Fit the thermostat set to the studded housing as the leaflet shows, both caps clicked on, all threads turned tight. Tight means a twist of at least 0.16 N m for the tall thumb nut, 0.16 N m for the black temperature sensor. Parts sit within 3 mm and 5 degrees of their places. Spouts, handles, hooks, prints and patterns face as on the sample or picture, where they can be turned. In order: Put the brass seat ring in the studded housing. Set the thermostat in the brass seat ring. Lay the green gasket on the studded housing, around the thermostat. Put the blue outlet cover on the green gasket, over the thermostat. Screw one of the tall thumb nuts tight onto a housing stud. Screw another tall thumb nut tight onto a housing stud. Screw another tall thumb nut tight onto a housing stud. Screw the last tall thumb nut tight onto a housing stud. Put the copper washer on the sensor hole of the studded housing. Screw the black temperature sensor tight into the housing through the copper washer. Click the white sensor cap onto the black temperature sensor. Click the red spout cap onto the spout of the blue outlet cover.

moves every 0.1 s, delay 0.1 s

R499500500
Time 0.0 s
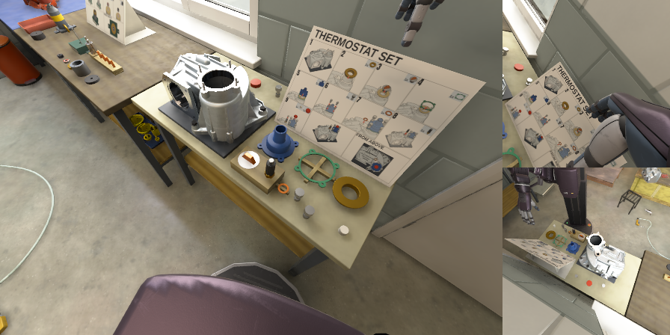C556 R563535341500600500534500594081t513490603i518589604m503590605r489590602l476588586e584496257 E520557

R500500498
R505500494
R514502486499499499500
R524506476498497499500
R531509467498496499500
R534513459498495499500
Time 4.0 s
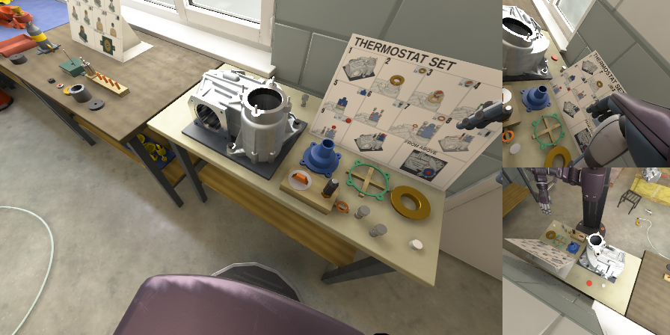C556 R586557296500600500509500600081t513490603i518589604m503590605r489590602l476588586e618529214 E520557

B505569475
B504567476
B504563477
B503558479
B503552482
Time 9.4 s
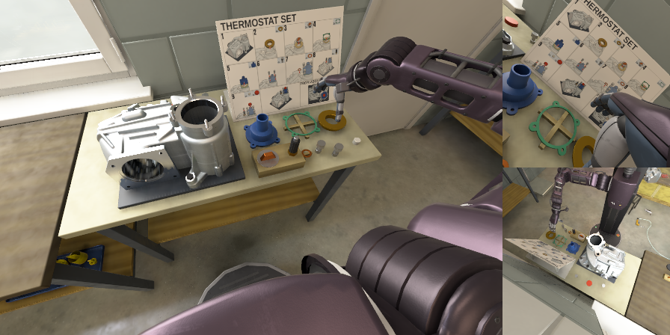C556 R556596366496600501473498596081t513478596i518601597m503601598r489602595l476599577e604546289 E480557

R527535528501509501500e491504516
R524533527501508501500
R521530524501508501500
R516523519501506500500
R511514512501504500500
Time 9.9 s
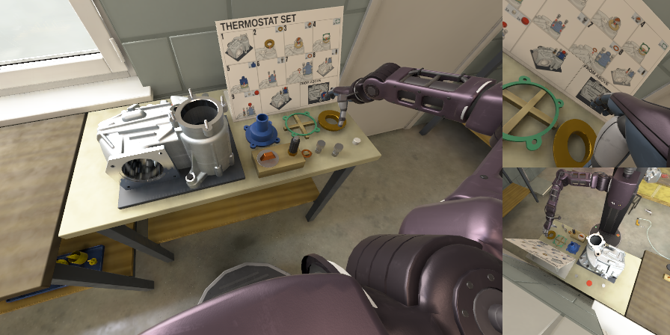C556 R569614380495600502487497599081t513478596i518601597m503601598r489602595l476599577e599548297 E480557

R505506506
hold
hold
hold
R499504499
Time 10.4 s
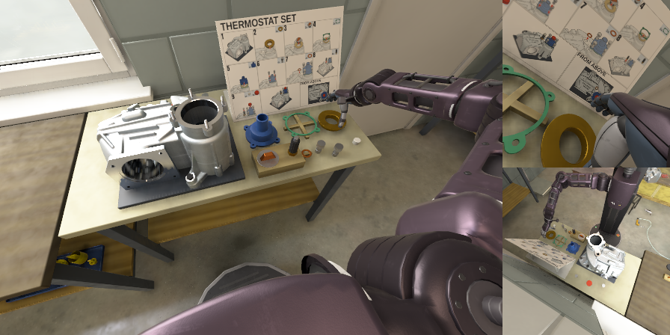C556 R573618383495600503491496599081t513478596i518601597m503601598r489602595l476599577e596549300 E480557

R500510499
R500515499
R499516500
R499515499
R499512499
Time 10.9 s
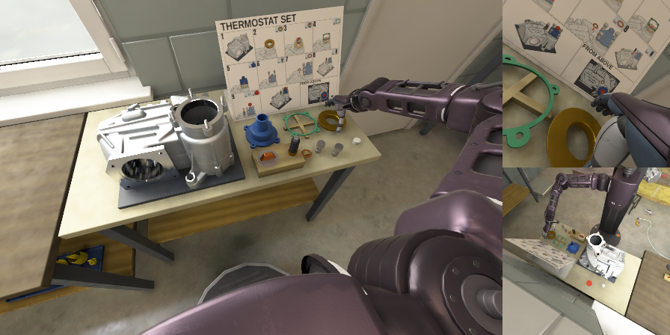C556 R573624384495600503491496599081t513478596i518601597m503601598r489602595l476599577e595550301 E480557

R499507499
hold
hold
Rt500502502i500496503m500495503r500496503l500496504
Rt500505503
Ri500495503m500495503r500495503l500496504
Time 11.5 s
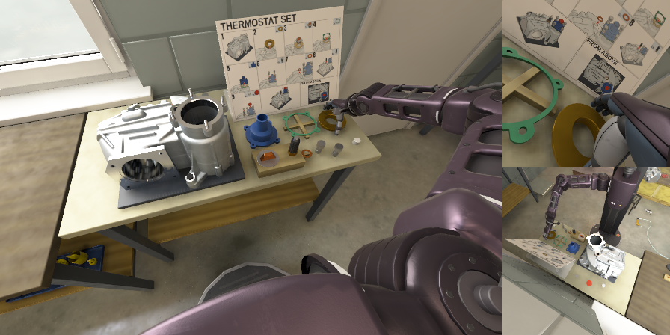C556 R573627383495600503491496599081t513478597i518600597m503601599r489601595l476598578e594552303 E480557

Ri500494503m500496503r500495503l500496503
Rt500502501i500495503m500496503r500495503l500495504
Rm500495503r500496503l500492505
Rt500499499i500499501m500495502r500495503l500494504
Rt500497498i500501499m500495501r500495502
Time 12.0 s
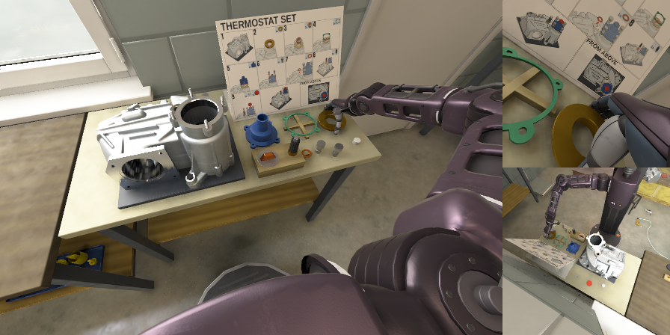C556 R573627384495600503491496599081t513483600i518594602m503593604r490593600l476590585e594552303 E480557

Rm500495501r500494501
Rr500495500l500498501
Rt500503502i500497502m500501500r500498500l500499500
Rt500510504i500493503m500499500r500499500
Rt500515505i500490503m500497500r500498501
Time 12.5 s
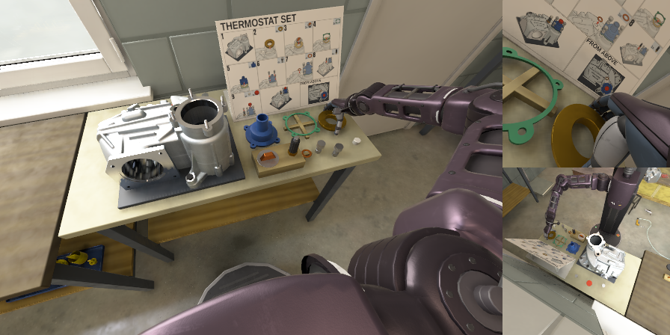C556 R573627384495600503491496599081t513481598i518594601m503589605r490587602l476585587e594552302 E480557

Rr500497501l500501500
Ri499491503m500496501r500496501
Rt499509502m500495501
Rt498507502i499490503r501495501
hold
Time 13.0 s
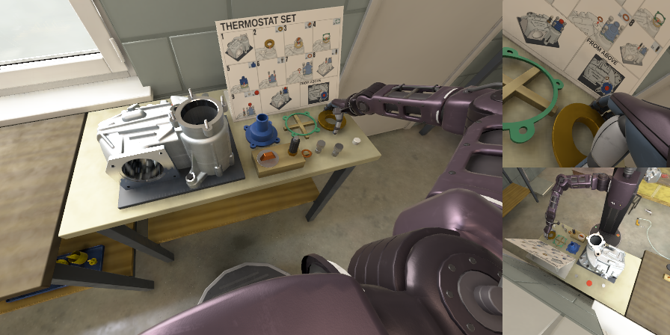C556 R573627383495600503491497599081t514488602i518593602m503590605r489588602l476586587e594552303 E480557

hold
hold
R500493499t497508502
R498485499
R492474496501501500500
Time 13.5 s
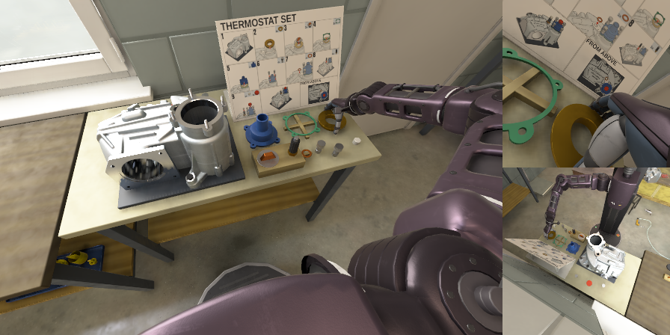C556 R573626383495600503491497600081t513486601i518591602m503589605r489587602l476586587e594551302 E480557

R482465492501502500500
R471461487t501514503i500489504m500492500r500499500l501496502
R464462484500502500500t502513503i500492503l501494503
R462464484500503500500t502499501i500499500m500499500r500502499
R474476489t501502500m500495500r500497499l500496502
